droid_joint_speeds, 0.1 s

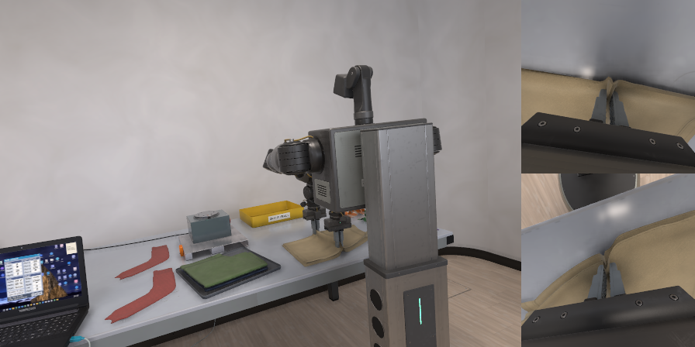R joints 83 -10 -116 115 -70 -17 30, 301 7 38, 0 1 -100, -6 100 1, 8. L joints 87 -2 -118 77 -62 3 -6, 520 22 37, 0 0 -100, 7 -100 0, 8. Torso joints 760. Base. Camera -901 597 545, 97 -22 -12, -23 -97 -11

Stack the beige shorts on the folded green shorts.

[0.21, 0.02, 0.19, 0.16, -0.09, 0.20, 0.13, 0.95, 0.16, 0.03, 0.09, 0.10, -0.11, 0.10, 0.05, 0.94, 0.001, 0.000, 0.000, 0.00]
